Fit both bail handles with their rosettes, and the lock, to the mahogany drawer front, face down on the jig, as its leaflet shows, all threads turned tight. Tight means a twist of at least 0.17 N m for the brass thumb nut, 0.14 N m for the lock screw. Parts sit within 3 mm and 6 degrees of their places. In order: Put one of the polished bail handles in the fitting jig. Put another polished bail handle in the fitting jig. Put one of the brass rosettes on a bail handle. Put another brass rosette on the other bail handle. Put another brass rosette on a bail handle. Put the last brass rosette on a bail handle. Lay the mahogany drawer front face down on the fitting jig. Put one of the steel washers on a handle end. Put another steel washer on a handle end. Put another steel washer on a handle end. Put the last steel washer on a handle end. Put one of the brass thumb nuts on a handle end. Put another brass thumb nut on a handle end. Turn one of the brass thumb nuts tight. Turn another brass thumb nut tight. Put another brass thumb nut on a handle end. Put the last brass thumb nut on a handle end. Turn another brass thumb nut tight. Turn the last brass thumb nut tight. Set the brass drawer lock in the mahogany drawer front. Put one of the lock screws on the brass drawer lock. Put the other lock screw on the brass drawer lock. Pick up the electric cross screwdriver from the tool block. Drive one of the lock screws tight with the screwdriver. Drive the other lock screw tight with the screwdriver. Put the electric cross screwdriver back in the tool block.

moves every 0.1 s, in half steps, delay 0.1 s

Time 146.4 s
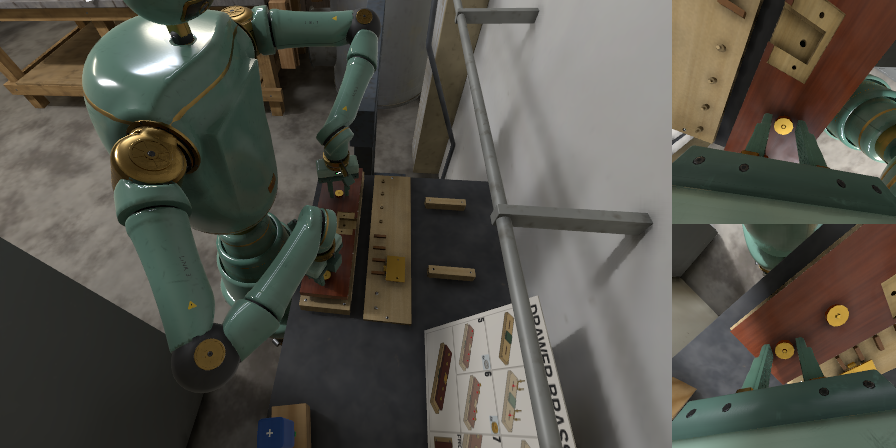C554 R483680337501600500543500590034e446615276 L492680404500600500403500477033e512592466

R500500500500386500500 L500498500500386500500e501482488
R500500500500388500500 L500498500500386500500
R499498498498388501500 L498498501500386500500
R500498500498386501500 L498498501500386500500
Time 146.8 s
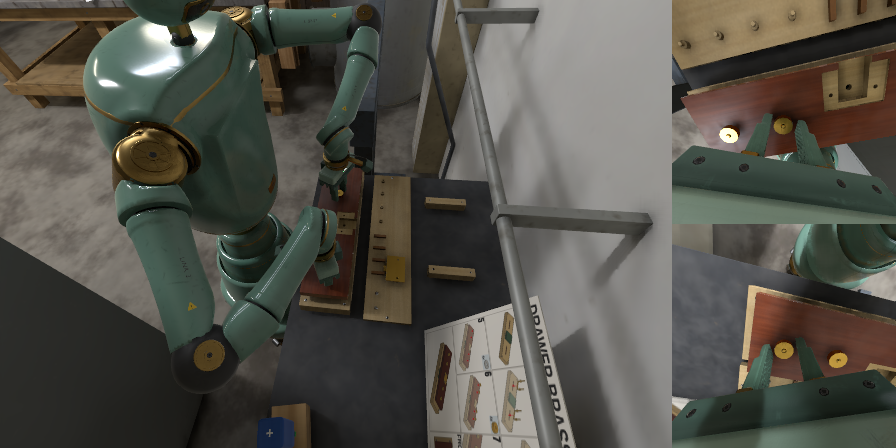C554 R483680337501600500460500591034e445616276 L492680404500600499455500411033e512589464

R498500501500386500500 L499500503502386499500
R498500501500388500500 L500500500502386499500
R500498500500388500500 L499498498500386500500
R500498500500388500500 L500500500500386500500
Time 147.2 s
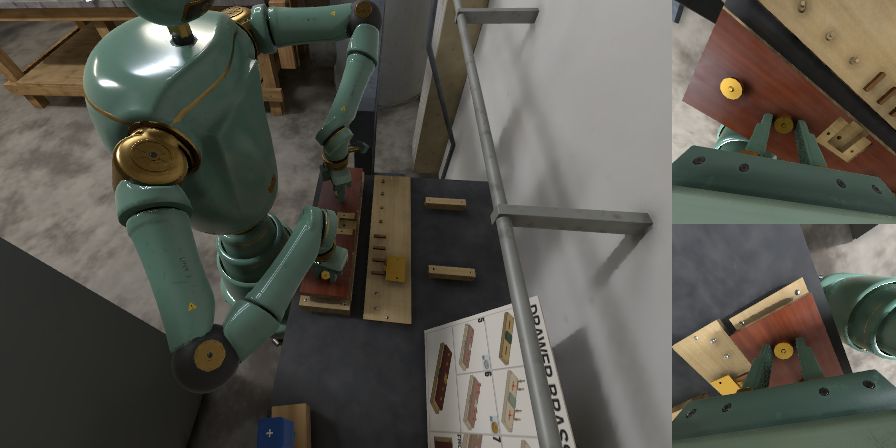C554 R483680337500600500404500529034e445616276 L492680404501600500539500408033e512587462

R500500500500388500500 L498500501500386500500
R500500500500386500500 L500498500500386500500
R500498500500386500500 L500498500500386500500
R500498500500388500500 L498500501501386502500
